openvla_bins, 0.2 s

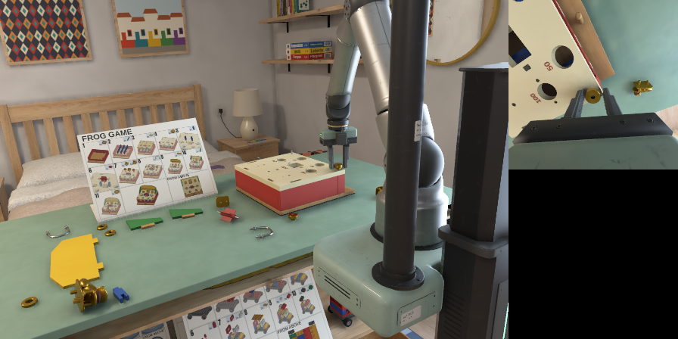R 279 -17 1301, 7 95 30, 99 -9 9, 36. Base. Camera 502, -7 -95 -29

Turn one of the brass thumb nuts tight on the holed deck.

128 128 128 123 48 103 85 128 128 128
